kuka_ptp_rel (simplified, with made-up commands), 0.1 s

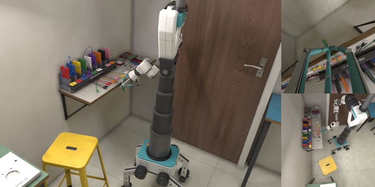R joints 7 46 -79 115 -26 -76 72, 381 -175 803, 63 -13 -76, 75 33 57, 0, tips 0 -4 200, 8 4 201, -5 4 201. Torso joints 521. Base. Camera -278 1327 1737, 27 -81 -52, -94 -34 4

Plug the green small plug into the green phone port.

SET_thumb({thumb_x 0.0, thumb_y -4.7, thumb_z 1.3})
SET_index({index_x 3.4, index_y 1.6, index_z 0.2})
SET_middle({middle_x -3.5, middle_y 2.2, middle_z 0.8})
